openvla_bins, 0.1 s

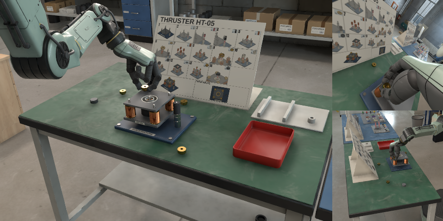R -73 -84 1129, 6 87 49, 99 1 -13, 14, tips 21 40 148, 31 71 150, 9 75 150, -13 52 67. Base. Camera 565, -5 -88 -47

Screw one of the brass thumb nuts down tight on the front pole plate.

128 128 128 129 157 144 0 128 128 128 128 128 128 128 128 128 128 128 128 128 128 128
